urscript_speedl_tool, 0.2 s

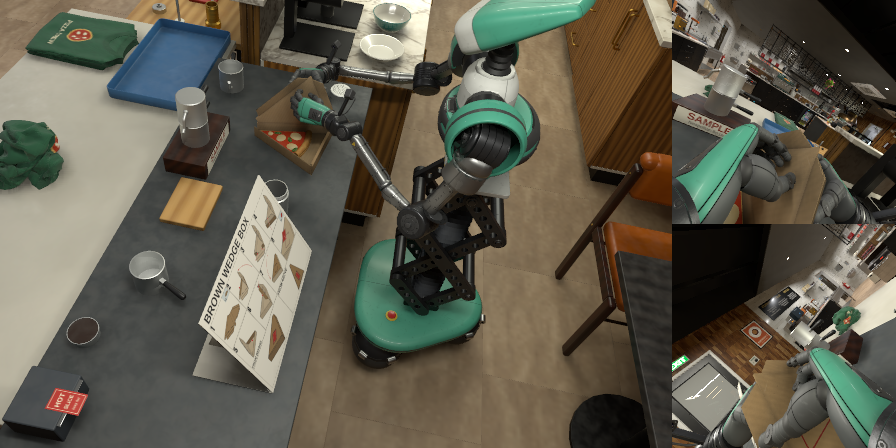R 14 1040 1398, 7 -9 -99, -98 -19 -5, 71, tips 15 -12 123, 15 105 124, 7 43 74, -10 40 66, -21 39 60. L 12 1045 1377, -16 27 95, 98 18 11, 16, tips 14 -32 124, 21 -63 125, 4 -63 125, -12 -63 122, -27 -66 109. Base. Camera 2096, 8 77 63, 99 -10 0

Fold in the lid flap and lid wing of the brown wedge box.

speedl(in_tool([-0.009, -0.002, 0.046, 0.00, 0.00, 0.00]), a=5) # right
rq_move(66) # right
set_thumb([0.000, 0.000, 0.000]) # right
set_index([0.000, 0.000, 0.000]) # right
set_middle([0.000, 0.000, 0.000]) # right
set_ring([0.000, 0.000, 0.000]) # right
set_little([0.000, 0.000, 0.000]) # right
speedl(in_tool([0.004, 0.001, 0.004, 0.00, 0.00, 0.00]), a=5) # left
rq_move(210) # left
set_thumb([0.002, 0.006, 0.004]) # left
set_index([0.000, 0.000, 0.000]) # left
set_middle([0.000, 0.000, 0.000]) # left
set_ring([0.000, 0.000, 0.000]) # left
set_little([0.000, 0.000, 0.000]) # left
set_base([0.000, 0.000, 0.00])
